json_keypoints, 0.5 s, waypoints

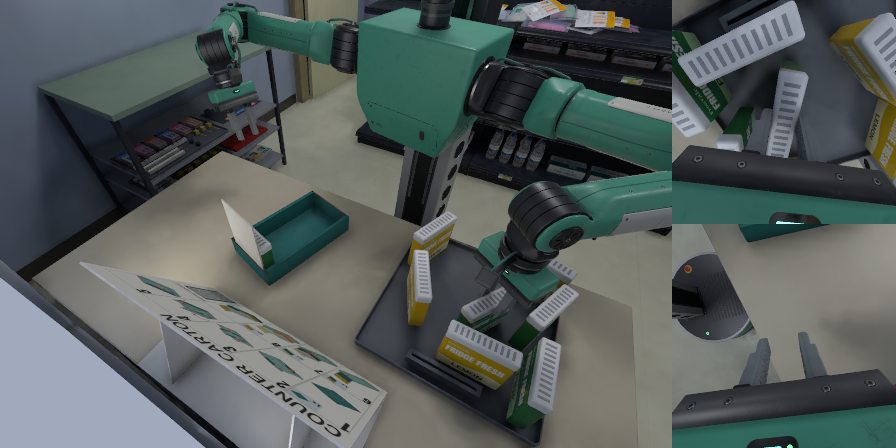R 454 -282 160, 4 35 -94, 100 -7 1, 34. L 462 431 109, 0 -1 -100, -36 -93 0, 28. Base. Camera 874 440 617, -51 -48 -71, -68 73 -1
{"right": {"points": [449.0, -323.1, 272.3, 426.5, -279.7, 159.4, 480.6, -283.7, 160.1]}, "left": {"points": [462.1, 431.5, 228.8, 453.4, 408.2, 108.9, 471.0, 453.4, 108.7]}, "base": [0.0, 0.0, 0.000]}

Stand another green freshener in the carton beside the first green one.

{"right": {"points": [449.1, -323.0, 272.2, 426.7, -279.6, 159.3, 480.8, -283.5, 160.1]}, "left": {"points": [461.8, 431.0, 273.6, 458.5, 421.1, 153.7, 465.8, 439.8, 153.6]}, "base": [0.1, -0.2, -0.001]}
